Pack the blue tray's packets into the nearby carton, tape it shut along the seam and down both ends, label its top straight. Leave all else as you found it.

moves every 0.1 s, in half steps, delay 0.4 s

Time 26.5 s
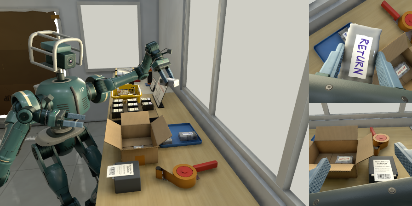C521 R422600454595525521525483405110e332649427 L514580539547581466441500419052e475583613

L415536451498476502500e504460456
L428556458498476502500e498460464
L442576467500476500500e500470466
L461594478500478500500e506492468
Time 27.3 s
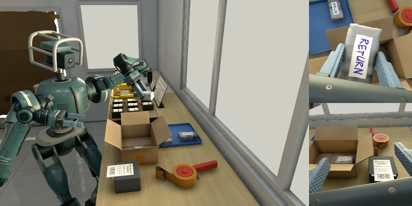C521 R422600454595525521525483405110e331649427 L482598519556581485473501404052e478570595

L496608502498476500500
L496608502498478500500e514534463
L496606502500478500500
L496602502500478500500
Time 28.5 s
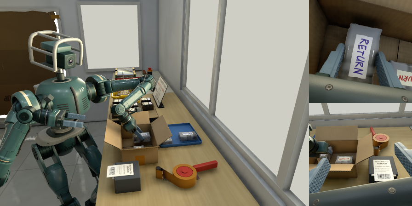C521 R422600454595525521525483405110e332649427 L479659519557582509516500401052e486592574

hold
L500500500500502500513
hold
hold
hold
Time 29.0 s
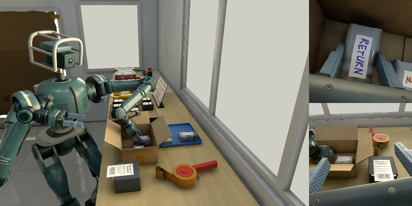C521 R422600454595525521525483405110e331649427 L479662519557582509516500401052e486594574

L500496500
L500472500
L502444500
L504416502500498500500
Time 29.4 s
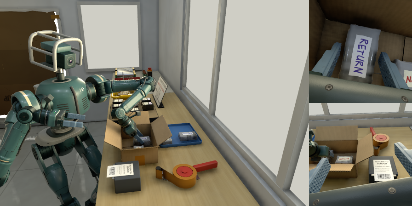C521 R422600454595525521525483405110e331649427 L479662519557582509515500401065e486594574

L510402505500500498500e492450530
L520416507498514496500e489458549
L529440510496526494500
L535458514496534492500
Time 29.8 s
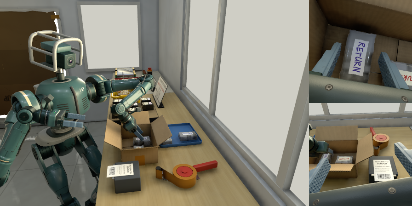C521 R422600454595525521525483405110e331649427 L479651519557582509515500401065e486589577

L541464514496536492500
L541466514496536492500
L541468514493538490500
L541470516493538490500
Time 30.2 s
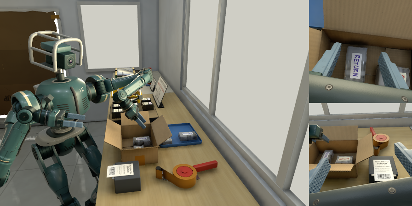C521 R422600454595525521525483405110e332649427 L485637522560580496498497400065e483583591

L539472518496538492500
L539476520496536492500
L539480524494536492500
L538486528494538492500
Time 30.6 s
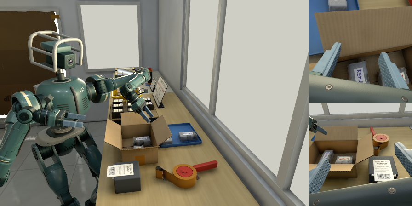C521 R422600454595525521525483405110e332649427 L494630525562575476470493405065e477588611

L534492532496538492500
L530500534496538492500
L528506537495538490500
L524514539495538490500
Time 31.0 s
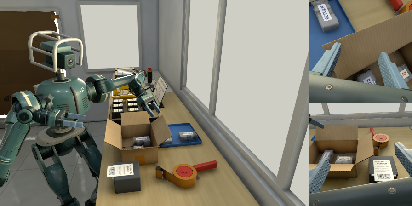C521 R422600454595525521525483405110e332649427 L502625530556570456445492417065e466597628

L520520539496538492500
L518522539494538492500e459530522
L514526539496538492500
L512528539495538490500
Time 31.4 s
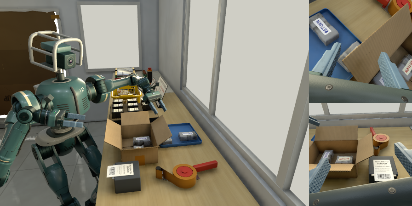C521 R422600454595525521525483405110e332649427 L508626538546564438424493436065e454605639

L510532540495538490500
L508536532494536492500
L501546522496534492500
L494562502498522494500
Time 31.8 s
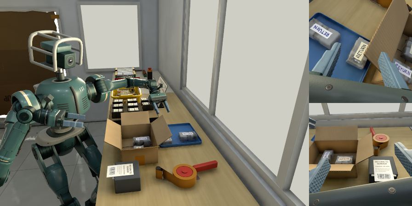C521 R422600454595525521525483405110e331649427 L512631547530559425409496460065e446610643

L487572483e504504498
L483568475e510494495
L485550475e514482495
L489528485e510482497
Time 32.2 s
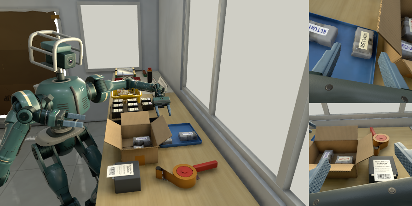C521 R422600454595525521525483405110e331649427 L512641551516554417402500481065e445612643

L496510494
hold
hold
L505512480500500500511
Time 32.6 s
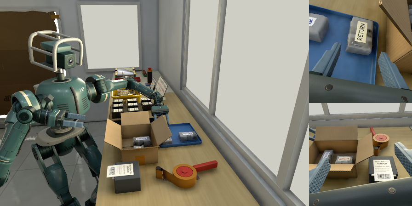C521 R422600454595525521525483405110e332649427 L510652546516554417402500481065e447610642

L512524459500498500500e545470476
L513530453e550466469
L510528457500498500500e544476470
L508522464
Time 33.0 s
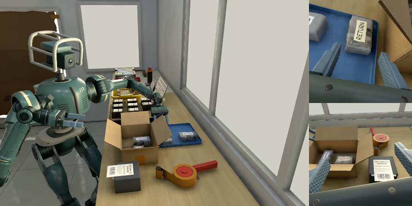C521 R422600454595525521525483405110e332649427 L510653544516554417402500481070e449609641

L506522466
L504520468
L504518472
L503510484
